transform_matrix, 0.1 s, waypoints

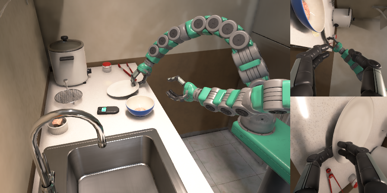R 542 -730 34, 54 -10 -83, 84 -3 55, 0, tips 0 -12 146, 12 5 144, -12 5 144. L 469 -423 163, 41 -91 -12, 5 -11 99, 48, tips 0 33 146, 12 -32 147, -12 -32 147. Camera 962 427 718, -33 -78 -53, -92 39 1
right matrix: 0.086 0.837 0.541 0.542 0.994 -0.035 -0.104 -0.730 -0.068 0.547 -0.835 0.034; gripper: 0.000; thumb: 0.000 -0.012 0.146; index: 0.012 0.005 0.144; middle: -0.012 0.005 0.144
left matrix: 0.912 0.051 0.408 0.469 0.411 -0.105 -0.905 -0.423 -0.003 0.993 -0.117 0.163; gripper: 0.048; thumb: 0.000 0.033 0.146; index: 0.012 -0.032 0.147; middle: -0.012 -0.032 0.147

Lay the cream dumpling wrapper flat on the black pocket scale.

right matrix: 0.090 0.845 0.527 0.541 0.994 -0.045 -0.097 -0.730 -0.058 0.533 -0.844 0.022; gripper: 0.001; thumb: 0.000 0.019 0.128; index: 0.012 -0.017 0.130; middle: -0.012 -0.017 0.131
left matrix: 0.916 0.049 0.397 0.469 0.400 -0.096 -0.911 -0.422 -0.006 0.994 -0.108 0.163; gripper: 0.049
